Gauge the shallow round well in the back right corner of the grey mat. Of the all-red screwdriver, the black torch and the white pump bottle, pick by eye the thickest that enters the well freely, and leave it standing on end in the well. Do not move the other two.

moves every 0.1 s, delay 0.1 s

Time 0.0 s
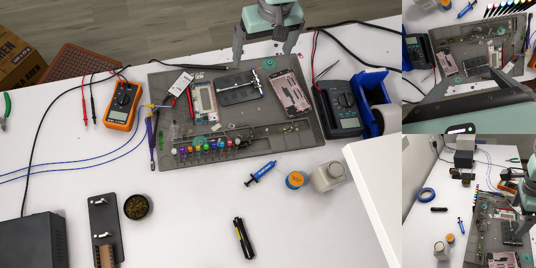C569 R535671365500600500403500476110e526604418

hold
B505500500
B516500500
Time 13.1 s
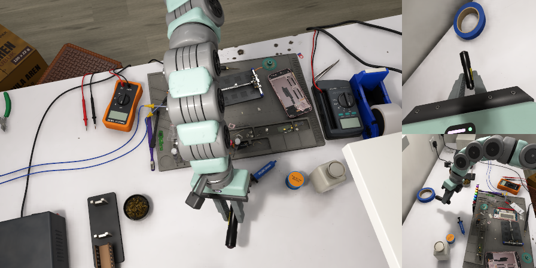C569 R519700277528588462409537518021e497632360

R485493505505512487500
R484494505506511487500
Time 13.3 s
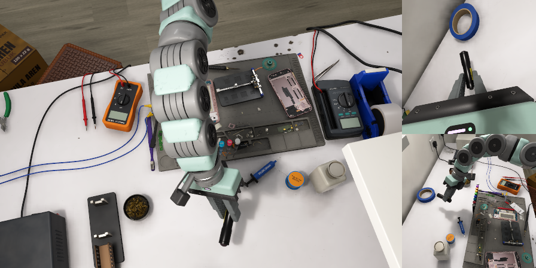C569 R516699278534586462415546527021e494632361

R484494505506511486500
R482493505506511486500
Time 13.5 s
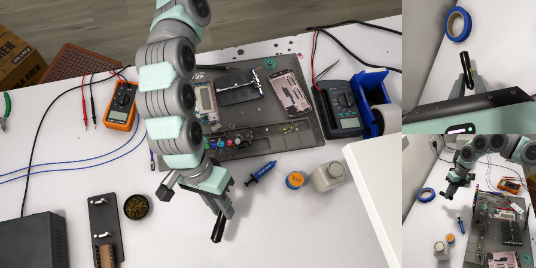C569 R513697279539584463423552537021e490633362

R482494507506511486500
R481494508507510486500
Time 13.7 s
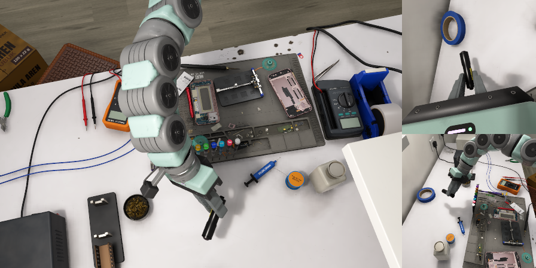C569 R509696280544582463432558545021e486633362

R480494508508510486500
R479494507508510486500
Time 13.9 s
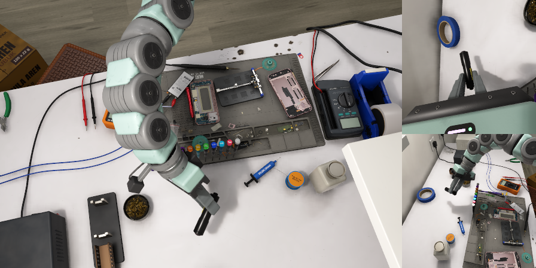C569 R505695282550579463442562553021e482634363

R479495509508510486500
R478496511509509487500
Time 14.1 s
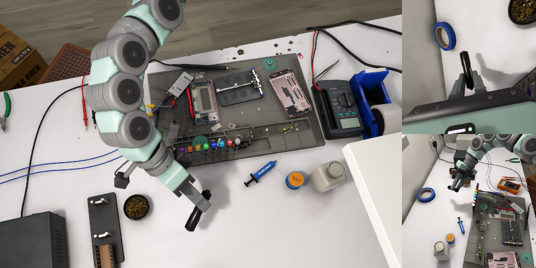C569 R501693284555575464453564561021e476634363

R478496510509509487500
R478496511510509486500
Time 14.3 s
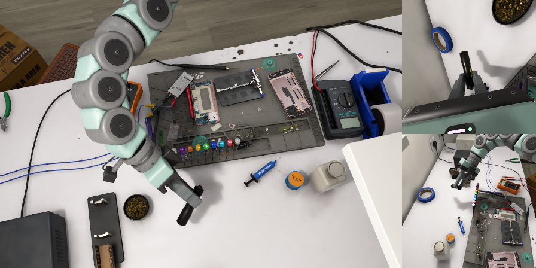C569 R496693286559572464464564568021e471635364

R478497513510508486500
R478498513510508487500
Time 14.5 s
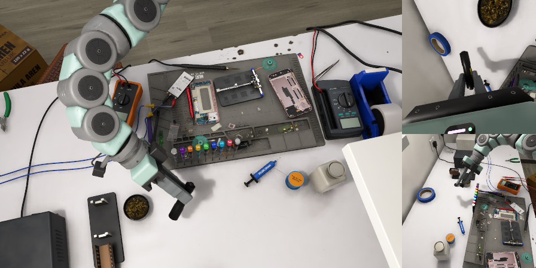C569 R492692288564568465476561575021e466635365

R479499514511508487500
R481499515511507486500
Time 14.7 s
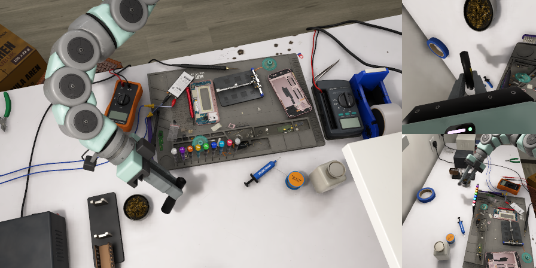C569 R487691291568565465486558581021e460636366

R481499515511507486500
R484500517512507487500
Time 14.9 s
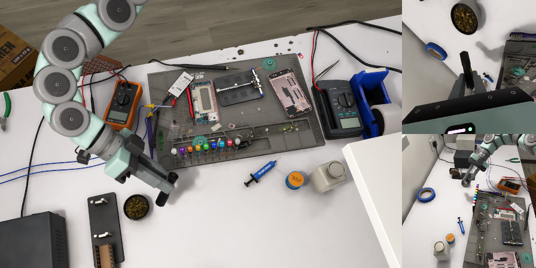C569 R483691294572560467496551586021e453637367

R486501518512506487500
R488502519512505487500
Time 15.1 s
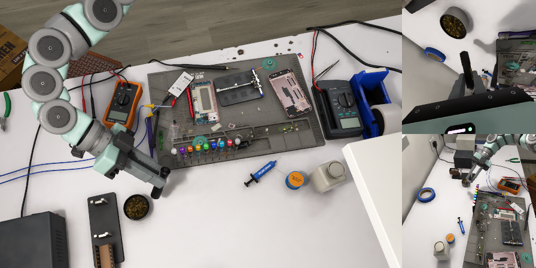C569 R479691298576556468506543590021e448638369

R490503520513505487500
R494504521513505487500
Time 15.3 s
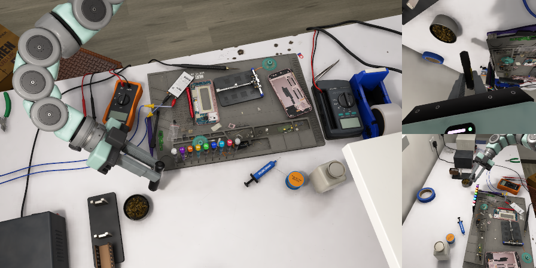C569 R476691302580552469514534593021e442639371

R496506522513505488500
R499506522512504489500
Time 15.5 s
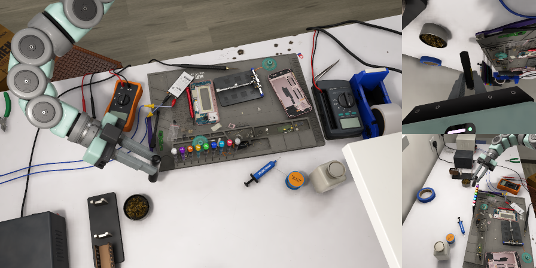C569 R475692306584547471520523595021e437640373

R502506519511504490500e485503511
R503505515509503492500e487499509
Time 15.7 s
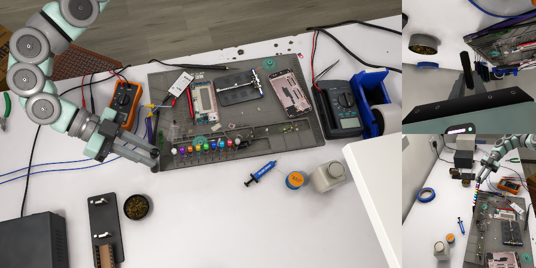C569 R475694311586542472525513596021e435642376

R503503512507501494500e491500507
R504501506e496500503
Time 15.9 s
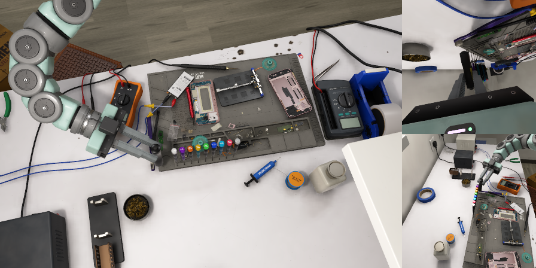C569 R475695314588539473528504596021e432642378

R501500502
R499499500500500500500
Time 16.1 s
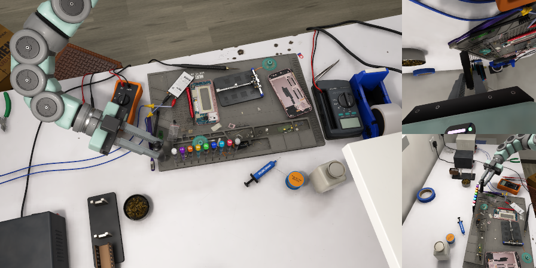C569 R476695316589537474528500596021e431643379

hold
R501501499
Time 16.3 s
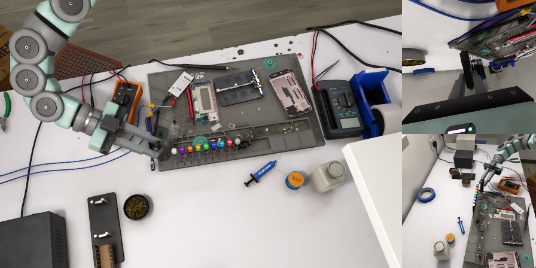C569 R476695316589537474528500596021e431643379

R505506498e495499500
R507511498e489498500
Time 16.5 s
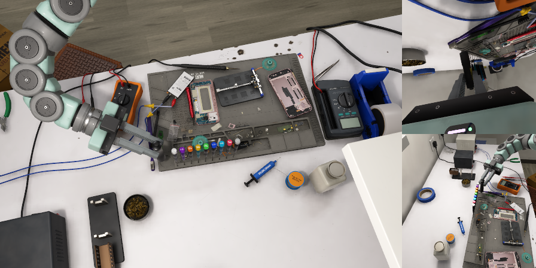C569 R476695316589537474528500596021e431643379

R506513499
R503512499
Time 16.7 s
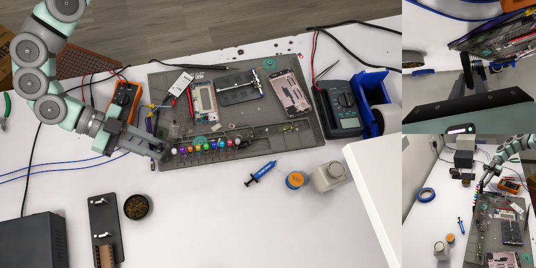C569 R478698315589537474528500596021e428642379

R501510499
R501506499
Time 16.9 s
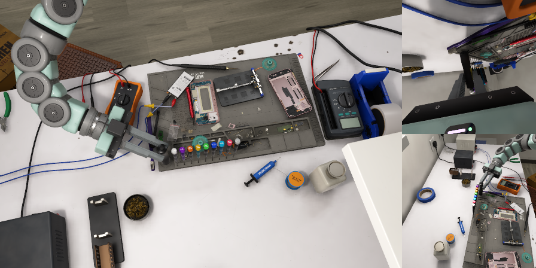C569 R478700315589537474528500596021e426643378

hold
R500503500
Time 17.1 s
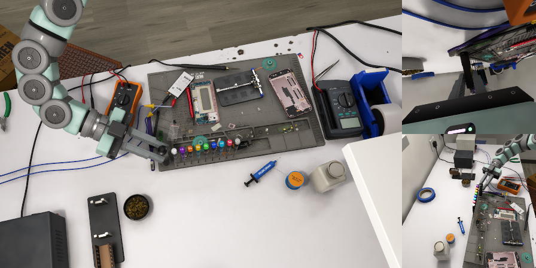C569 R478701315589537474528500596021e426643378

hold
hold
